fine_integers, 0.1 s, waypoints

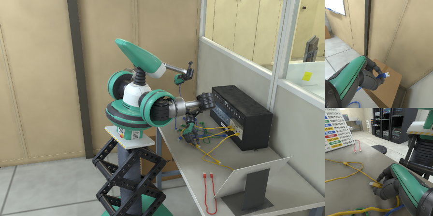R 377 -143 783, 13 -61 -78, -96 -26 4, 9, tips 15 30 124, 16 64 125, 6 43 74, -10 40 66, -21 39 60. L 645 377 992, 58 43 -69, 59 -81 0, 1, tips 17 -36 124, 18 -58 125, 7 -45 63, -10 -43 56, -22 -42 51. Base. Camera -732 -1405 1776, 51 76 -41, 83 -56 0
37660,-14281,78259,20885,-15711,6951,912,1497,2951,12419,1554,6383,12531,642,4341,7396,-996,4018,6607,-2141,3940,5988,64545,37664,99227,-25486,-8267,-10927,104,1688,-3573,12379,1846,-5845,12544,675,-4509,6301,-1029,-4314,5607,-2204,-4191,5050,0,0,0

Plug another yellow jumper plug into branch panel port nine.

37688,-14289,78068,20806,-15748,6967,943,1503,2932,12423,1541,6432,12539,638,4333,7397,-998,4017,6610,-2112,3945,6001,64594,37637,99189,-25487,-8262,-10926,0,1914,-5767,11480,1993,-3623,11556,672,-4515,6300,-1064,-4260,5587,-2165,-4192,5040,-2,-6,7
